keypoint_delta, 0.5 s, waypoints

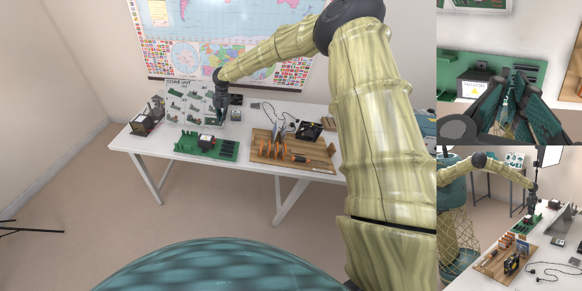R 18 547 744, 1 100 -1, 92 -1 -38, 8. Camera 731, 0 72 70, 100 0 0

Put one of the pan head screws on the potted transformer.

R426577514506499497494500510
